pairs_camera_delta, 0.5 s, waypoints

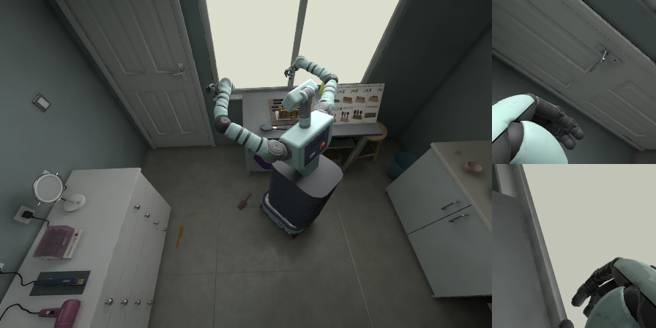R 357 -724 1731, 7 58 81, -59 -64 50, 9, tips 14 24 91, 15 55 91, 5 37 62. L -231 -466 1382, -30 42 86, 72 69 -8, 30, tips 12 -18 105, 18 -61 105, 3 -61 105. Base. Camera 1996, -4 -57 -82

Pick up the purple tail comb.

R: position x=+122 y=+18 z=+161 rotation rx=+2.8 ry=+18.1 rz=+27.5 grip=+1 thumb thumb_x=+0 thumb_y=+0 thumb_z=+0 index index_x=-1 index_y=+0 index_z=+0 middle middle_x=+0 middle_y=+0 middle_z=+0 | L: position x=-1 y=+0 z=+0 grip=+1 thumb thumb_x=+0 thumb_y=+0 thumb_z=+0 index index_x=+1 index_y=+0 index_z=+1 | base forward=+0 left=+0 turn_left=+0.0
